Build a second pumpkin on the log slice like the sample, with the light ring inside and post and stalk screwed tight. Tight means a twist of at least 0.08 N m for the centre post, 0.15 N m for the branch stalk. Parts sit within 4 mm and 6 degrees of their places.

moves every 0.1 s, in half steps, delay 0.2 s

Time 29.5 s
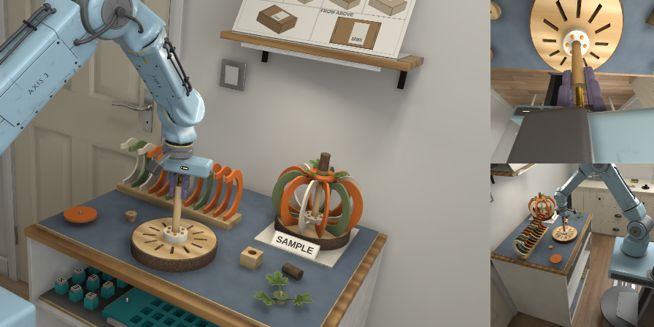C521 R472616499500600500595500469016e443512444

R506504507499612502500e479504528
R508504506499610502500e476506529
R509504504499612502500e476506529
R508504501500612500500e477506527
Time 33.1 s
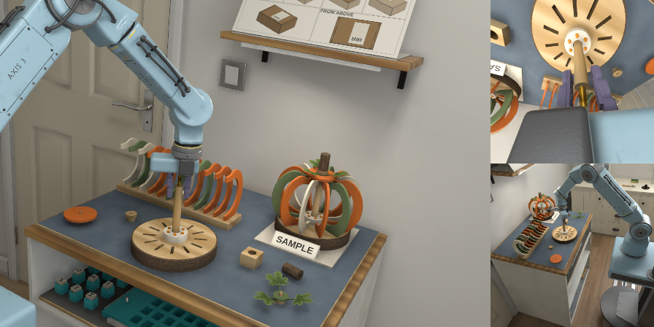C521 R477616499500600500403500476026e425515462

R492500507500392500500
R489500506500390500500
R489500504500390500500
R490502502500388500500
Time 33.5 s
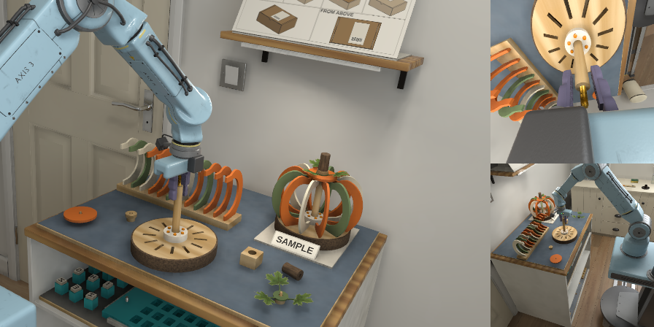C521 R476616501500600500452500412026e431514457

R489500500500390500500
R488500497500390500500
R490500493500390500500
R491500491500390500500
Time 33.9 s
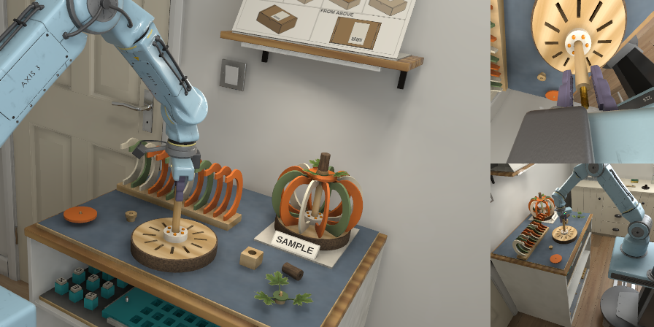C521 R473616502500600500533500406026e436513452

R493500490500390500500
R494500489500390500500
R497500488500390500500e535504467
R500500489500390500500
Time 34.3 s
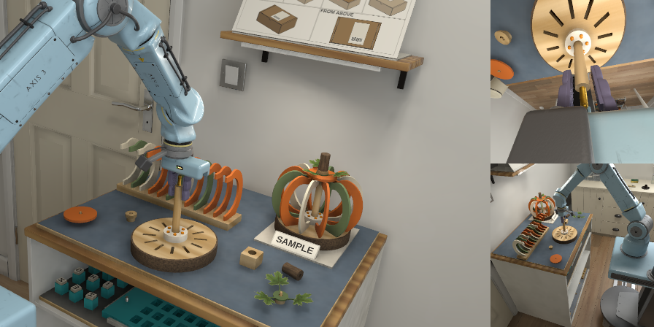C521 R472616500500600500592500462026e441512446

R503500488500390500500
R502500490500392500500
R506500492500390500500
R510502492500392500500
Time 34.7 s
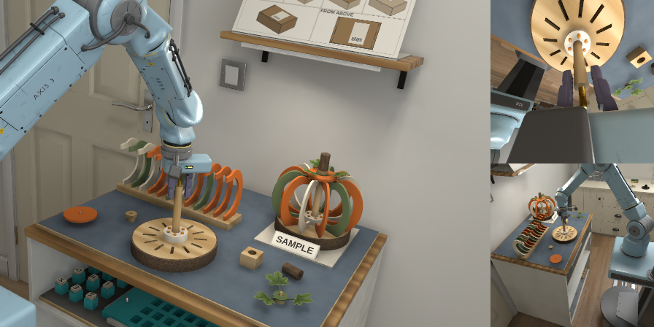C521 R472616497500600500590500543026e448513439

R510500493500392500500
R509500495500394500500
R512500499500394500500
R513500501500398500500
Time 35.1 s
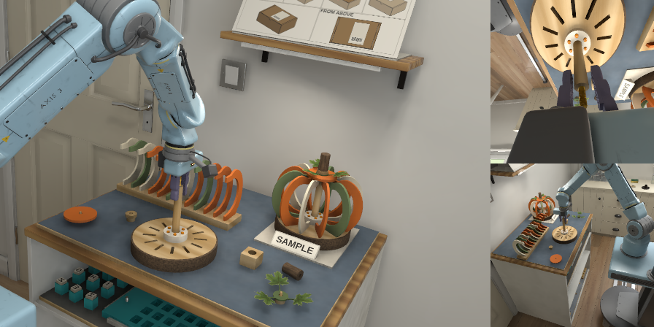C521 R474616496501600500530500595026e454515434

R509500504499402502500
R506500507500420500500
R504502506500444500500
R498500504500470500486
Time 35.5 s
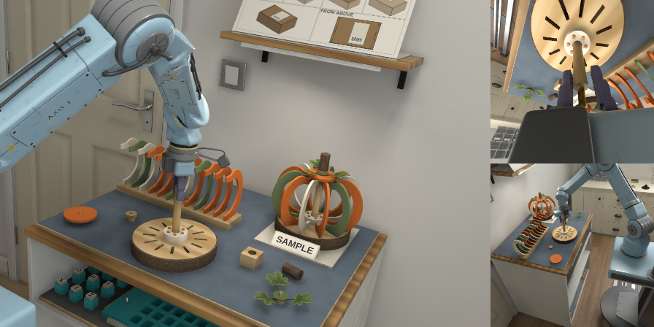C521 R476616496500600500457500590026e461519430

R499500502500488500500
hold
hold
hold
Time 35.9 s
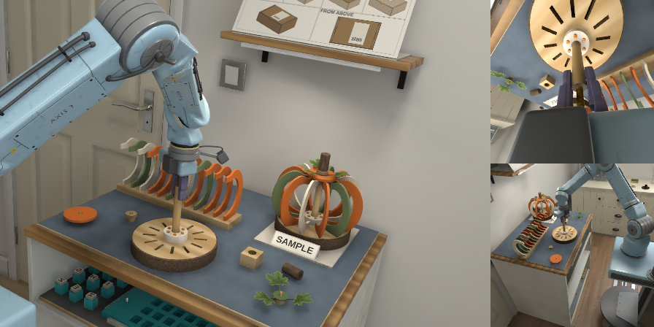C521 R476616497500600500439501580017e462521429

R500500500500500500493
R500500500500508500504
R498502499500522500500
R496502498500544500500e497498503
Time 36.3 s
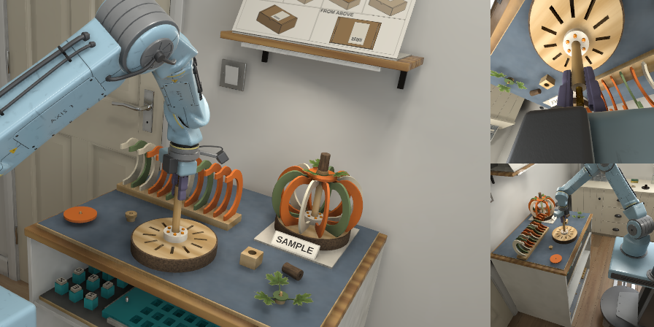C521 R476616497500600500440501580016e462521430

R495504498500572500500
R494504499500592500500
R491504500500602500500
R491504500500606500500
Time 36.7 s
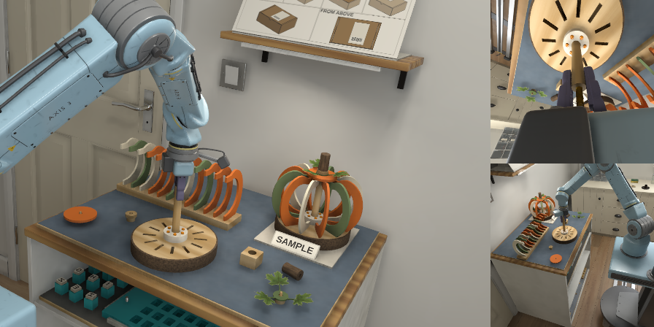C521 R475616496500600500478500597016e461519430

R492504503500608500500
R491504505499612502500
R493504506499612502500
R494504508500612500500
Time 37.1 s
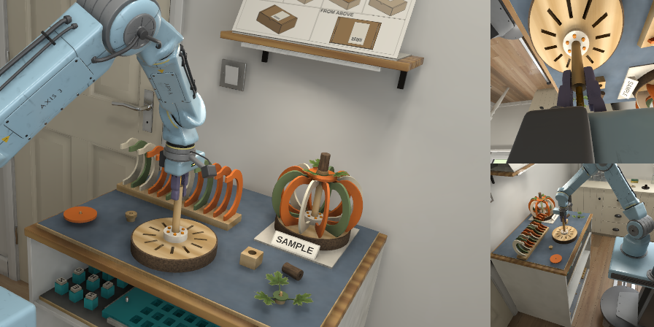C521 R474616496500600500555500584017e454516434

R496504509500612500500
R498504510500612500500
R498504510500612500500
R500504509500612500500e477500527
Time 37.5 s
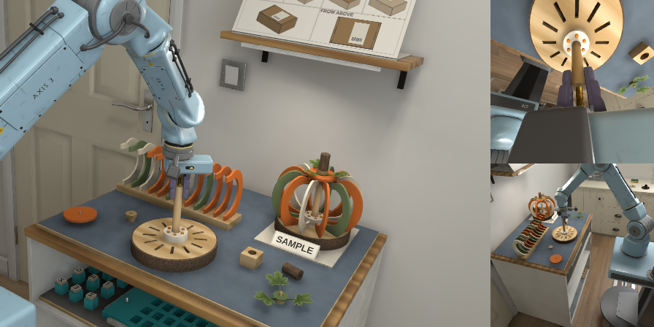C521 R472616498500600500599500516016e448513440

R502504510499612502500
R505504509499614502500
R506504507500612500500
R506504505500612500500
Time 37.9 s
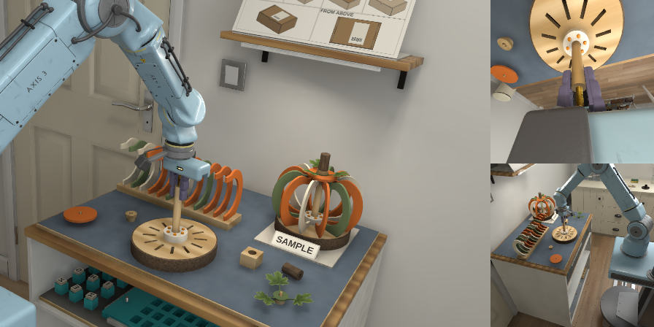C521 R473616500500600500578500437017e442512445

R509504504499612502500
R509504504499612502500
R508504501500612500500
R509504500500612500500
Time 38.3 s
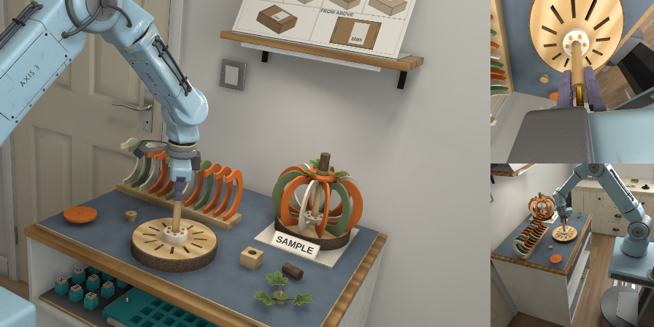C521 R474616501500600500505500400017e436513452

R508504497500612500500
R506504496500612500500e479508523
R505504494500612500500
R505504494500612500500
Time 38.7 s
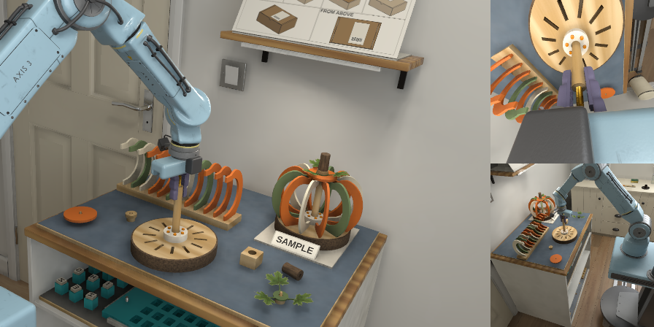C521 R476616500500600500429500430017e430514457

R503504493500612500500
R501504492500612500500
R499504493500612500500
R497504492500610500500
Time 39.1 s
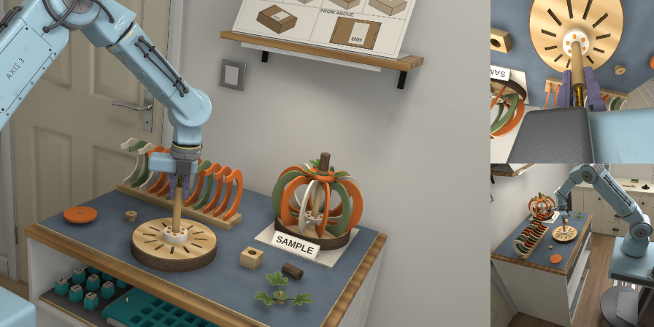C521 R476616499500600500400500505017e424515462

R496504494500604500500
R495504496500588500500
R497504497500562500500e482510516
R498504499500536500500
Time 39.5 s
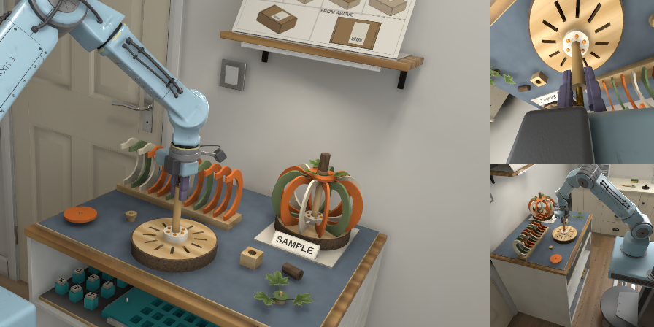C521 R476616497500600501438499579016e415519470

R498504499
R500504500500504500500
hold
hold
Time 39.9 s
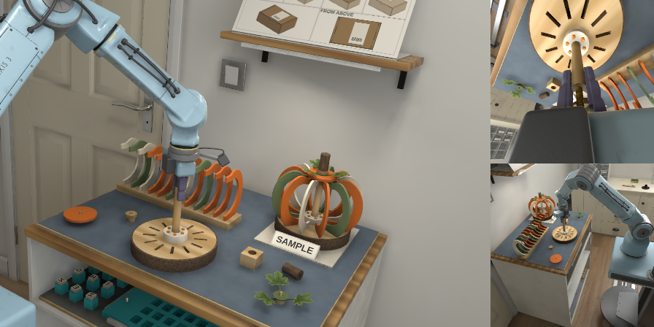C521 R475616497500600501452499588016e414520471

R500504500500500500510
R500504500500500500509
hold
hold
R501500498500494500500
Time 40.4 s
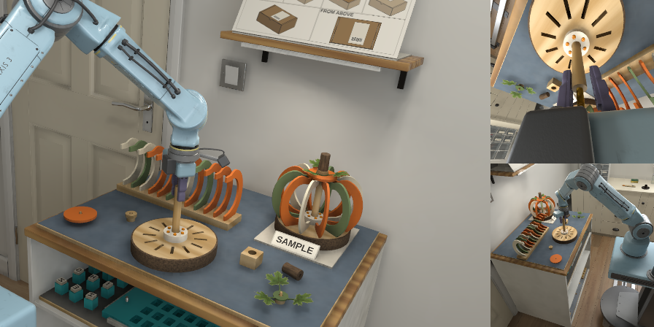C521 R476617497500600500452499588026e414520471

R503498497500480500500
R507496499500458500500
R507498503500430500500
R506500507500408500500
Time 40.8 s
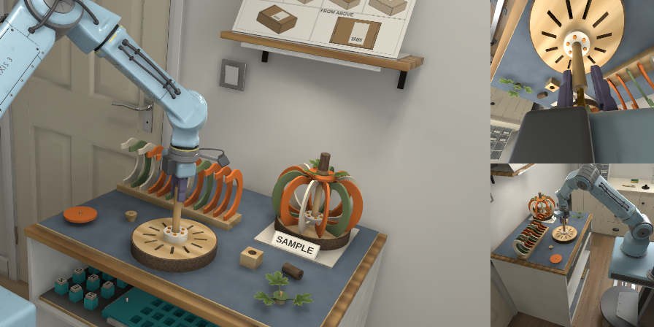C521 R476617497500600500446499584026e415519470

R505500509500394500500
R504498511500390500500
R501500512500388500500
R500500511500392500500
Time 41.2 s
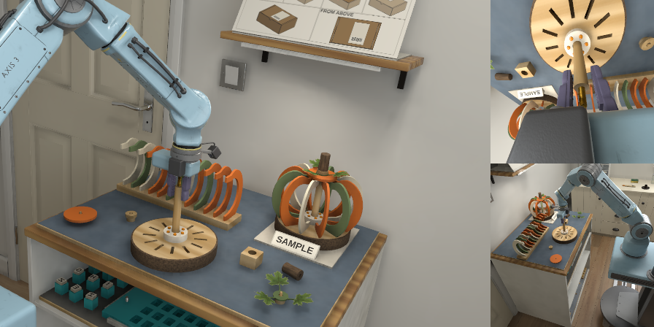C521 R477616498500600500406500535026e421517466

R497500512500392500500
R495500511500390500500e535492472
R491500509500390500500
R490498507500390500500
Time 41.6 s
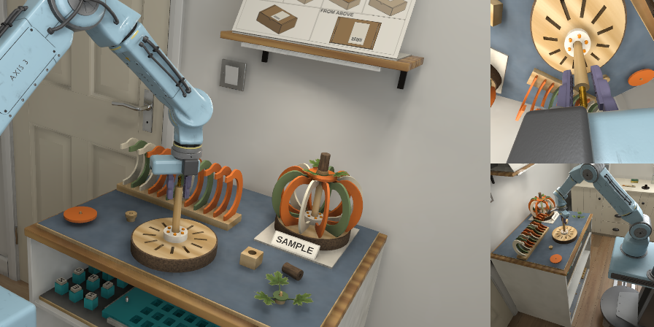C521 R477616500500600500412500453026e427515460

R489500504500390500500
R488500501499390502500
R489500500499388502500
R488500497500388500500
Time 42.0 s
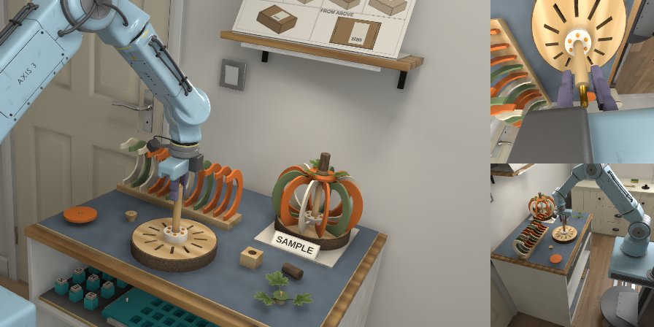C521 R475616502500600500475500403026e434513454

R489500495501388498500
R490500493500390500500
R493500492500390500500
R496500489500388500500
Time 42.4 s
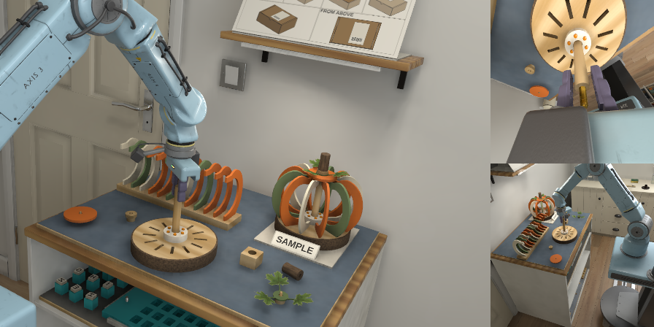C521 R473616501500600500556500417026e439512449

R497500488500390500500
R499502488500392500500
R500500489500392500500
R503500488500390500500
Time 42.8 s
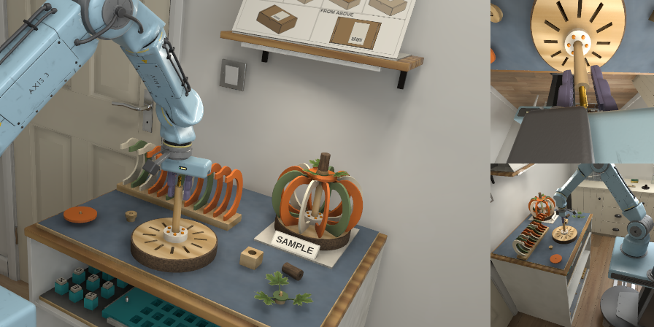C521 R471616499500600500599500487026e444512443

R507500490500388500500e537512466
R508502493500390500500
R510500493500392500500
R511500496500396500500
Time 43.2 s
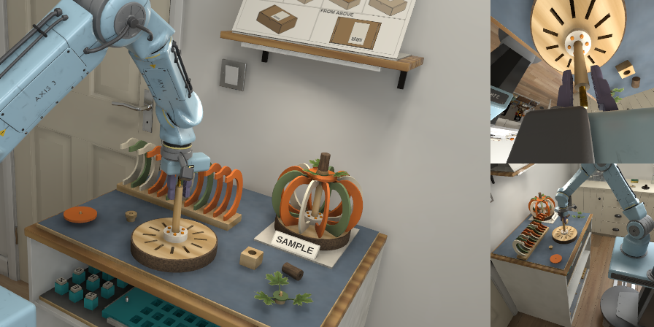C521 R472616497500600499576500564026e451514437

R512500497500394500500
R511500500499394502500
R507500503499398502500
R508500506500412500500
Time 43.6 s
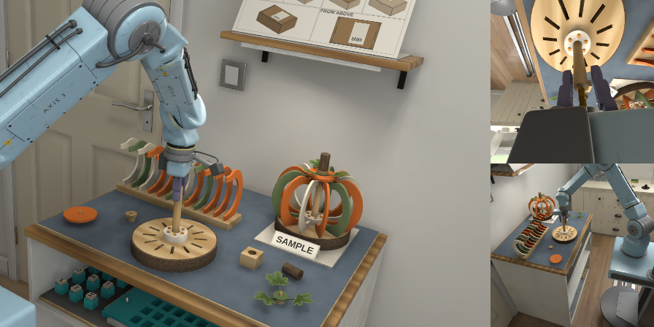C521 R475616495501600500506500600026e458517432

R506500505502436501500
R500500504500462500486
R499502502500482500500
R499502502
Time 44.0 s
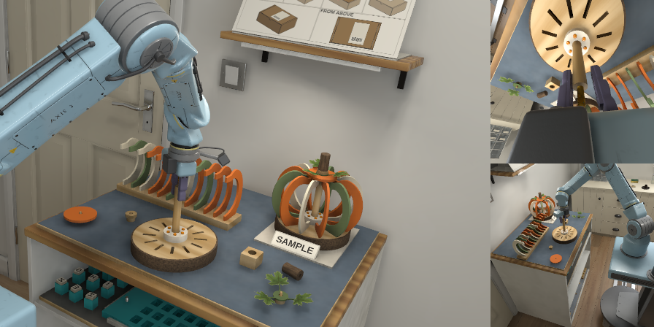C521 R476616496500600500445500583026e462521429

hold
hold
R500502500500500500494
R500502500500504500500
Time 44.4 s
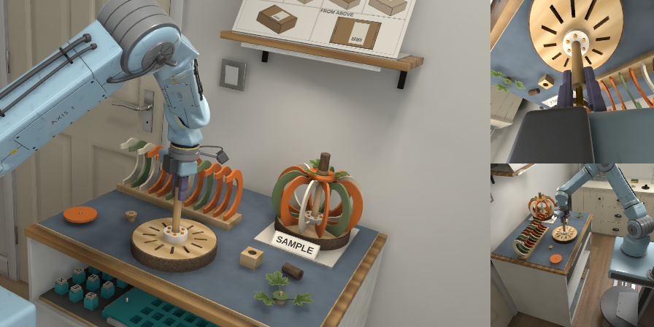C521 R476616497500600500438500578017e463521429

R498502499500518500500
R498504499500538500500
R495504498500564500500
R495506498500588500500e484490510
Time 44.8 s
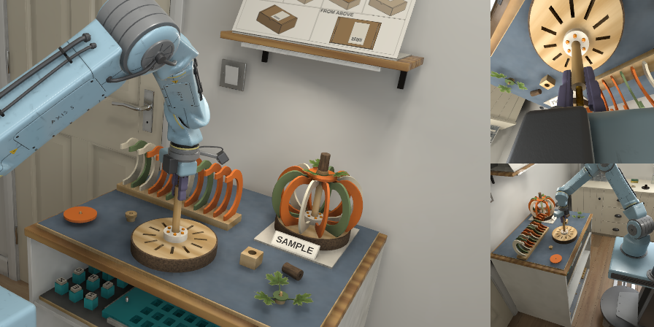C521 R476616497500600500443500582016e462521429

R492506499500602500500
R491506500500606500500
R490506502499606502500
R492506503499608502500
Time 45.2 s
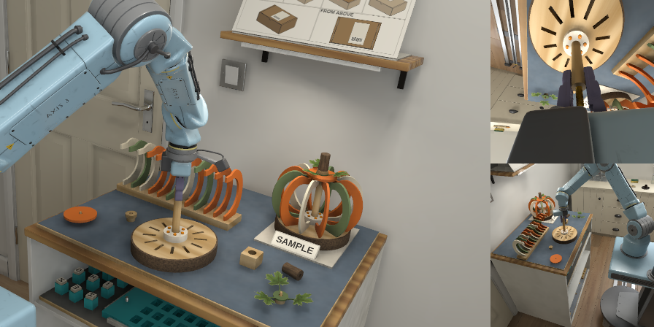C521 R475616496500600500499500600016e459518431

R493506506500610500500
R492506507500610500500
R494506508500610500500
R496506509499612502500
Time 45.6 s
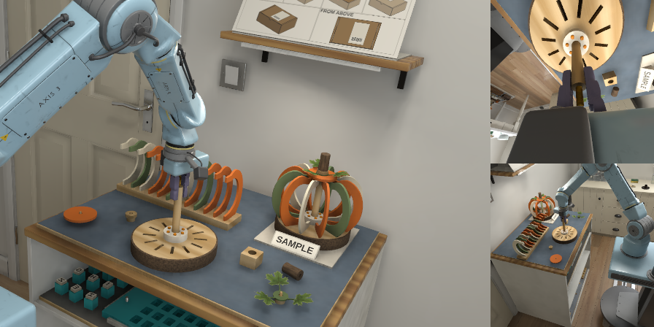C521 R473616497500600500572500570016e452515436

R498506510499612502500
R500506511500614500500e476500529
R502506510498612499500
R505506509499612502500
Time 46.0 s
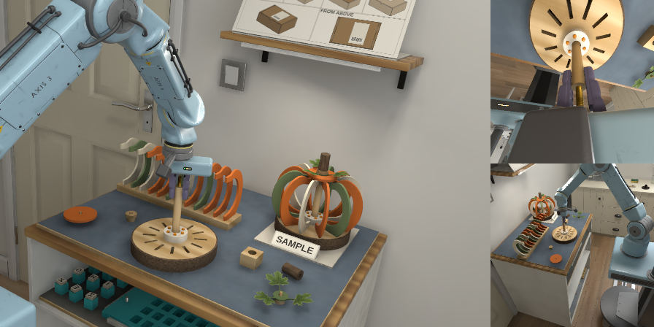C521 R472616499500600500599500484016e444513443

R505506509499612502500
R506506507499612502500
R506506505499612502500
R509506504499612502500
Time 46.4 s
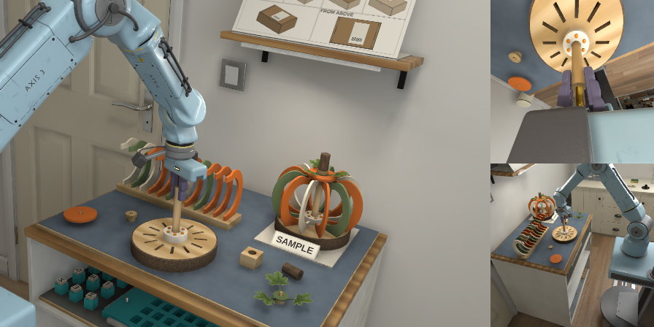C521 R473616500500600500562500422016e440513448

R508506501500612500500
R509506500500610500500
R508506497500610500500
R508506497500612500500e480508524
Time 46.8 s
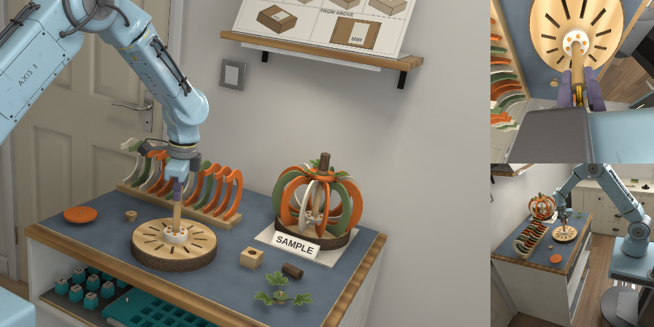C521 R475616501500600500483500401016e434513454

R507506494500614500500
R505506494500612500500
R503506493500612500500
R501506492500612500500
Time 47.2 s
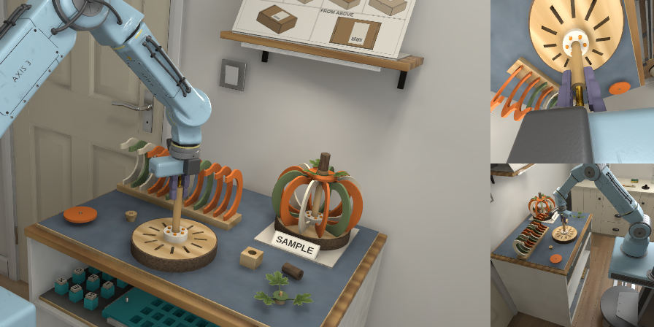C521 R476616500500600500415500447016e428514459

R500506491500610500500
R499506493500612500500
R497506492500608500500
R496506494498598499500e471514526
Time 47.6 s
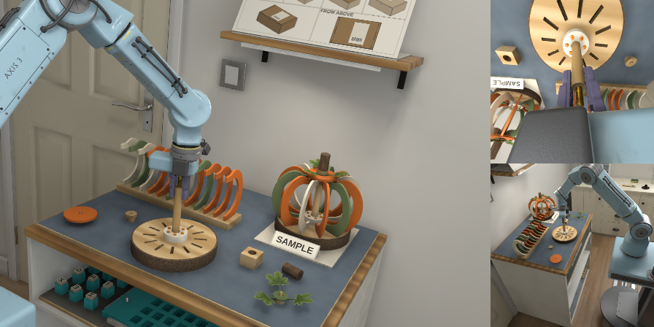C521 R476616498500600500403500526016e421516465

R495504496498572499500
R496504498500548500500
R498504499500524500500
hold
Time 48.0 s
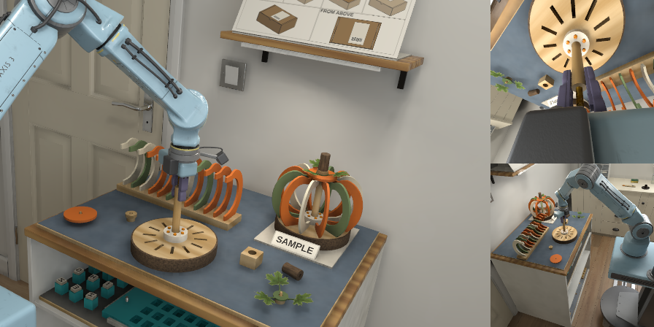C521 R476617497500600500442500581017e416519470

hold
R501502498500502500510
hold
hold
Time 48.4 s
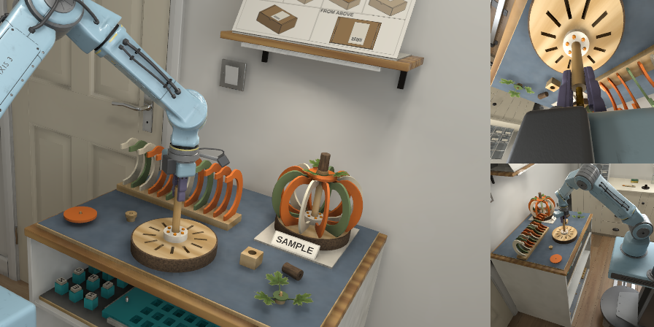C521 R476617497500600500450500587016e415520471

R501498498500500500500
R501494498
R501488498500498500500
R501470498
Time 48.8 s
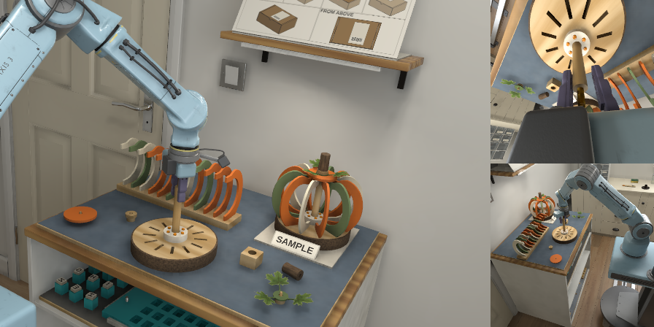C521 R476617497500600500450499587027e415519470

R501446498
R500422500500492500500
R502412501500478500489
R503422508499452502500
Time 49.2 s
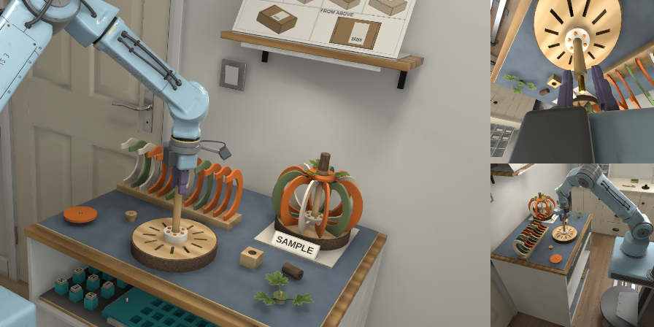C521 R476610496500600500450499586027e413516468

R505440518497428503500
R508468530497414503500
R511490538497408503500
R514506542495406502500
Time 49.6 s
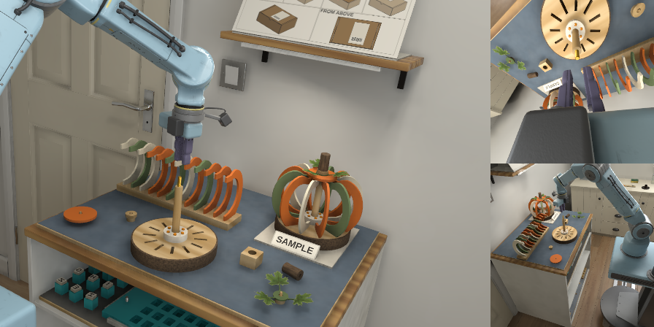C521 R476593498499600499423500564016e413509460

R513514543496408500500
R512518545496406500500
R514516546496404500500
R514518546496406498500
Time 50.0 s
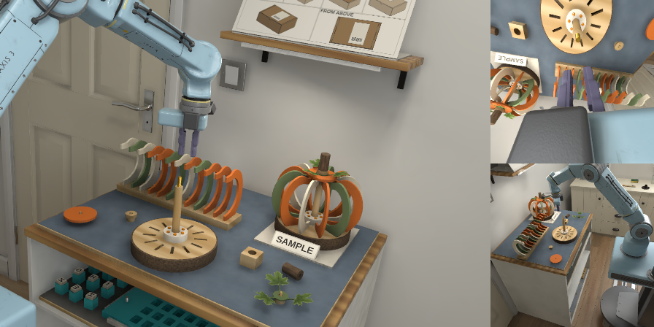C521 R479593507500600495400500499016e420513461

R514518546497406497500
R514516546497406497500
R514516546497404497500
R515516549499404497500
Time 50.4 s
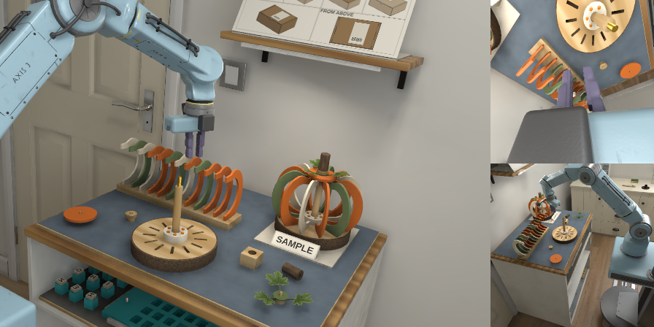C521 R482597517505600494425500434016e427518465

R513516548500406496500
R513516548500406496500
R513516548500406496500
R513516548502406495500
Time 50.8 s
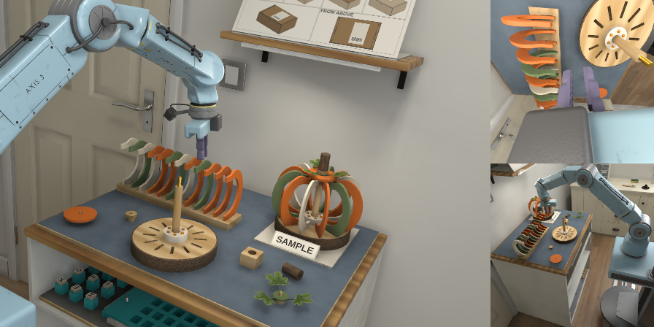C521 R485600527511599498488500401016e433524467

R513518548504406495500
R510516546503410497500
R510514542503418497500
R508512530503440497500
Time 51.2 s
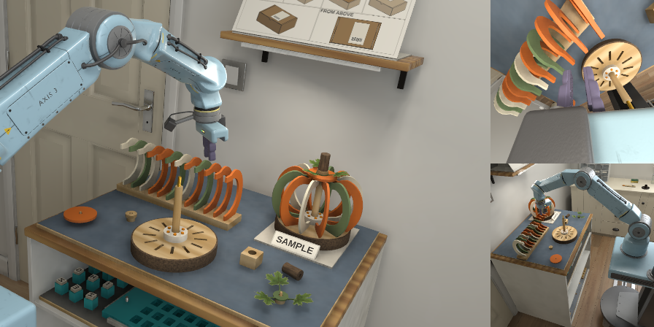C521 R488604537512599508556500417016e440530468

R505512518501462498500
R502510510500480500500
R500508504
hold
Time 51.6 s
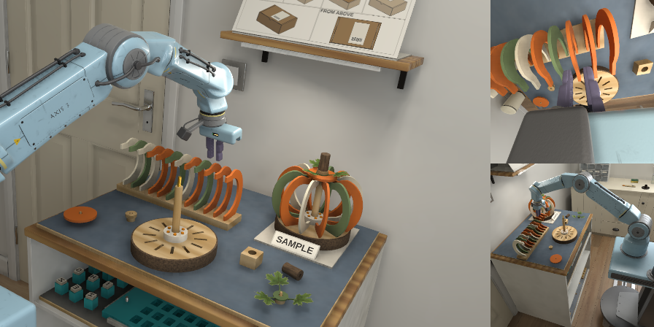C521 R490607544508599514587500451016e445537469

hold
R500510500501500498500
R500520500
R501530498
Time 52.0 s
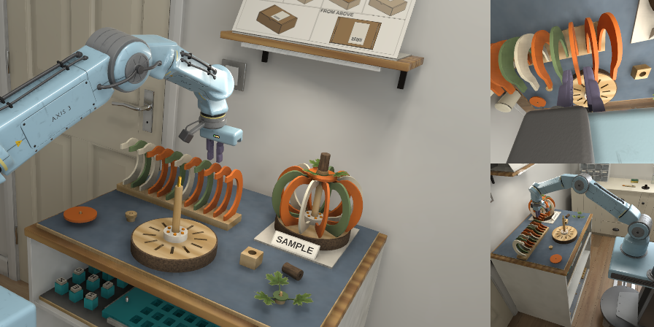C521 R490608545508599514589500454016e446538469

R501536498
R501530498
R503522499
R503510499
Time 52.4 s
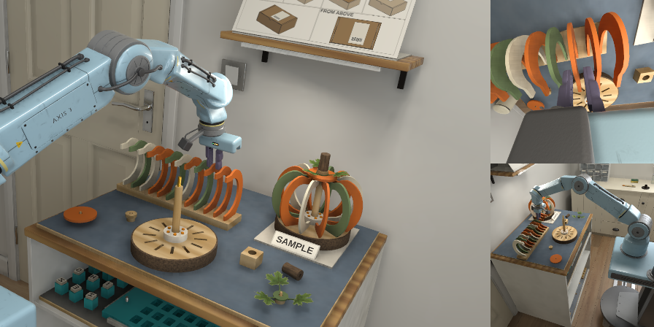C521 R490614545508599515589499454016e447540470

hold
hold
R500500500500500500484
hold
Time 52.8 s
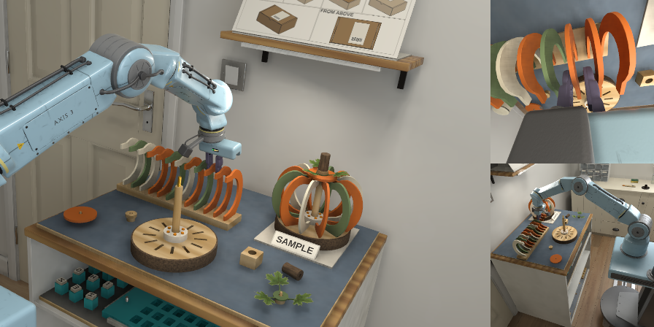C521 R490617545508599515589499454016e447541470

hold
hold
hold
hold
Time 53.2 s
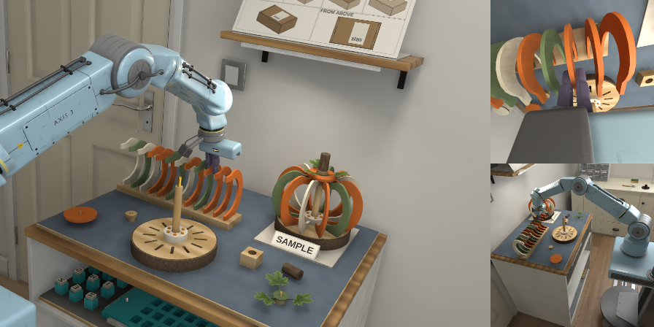C521 R490617545508599515589499454005e447541470

hold
hold
R500486500
R500468500
R498440495500496500500
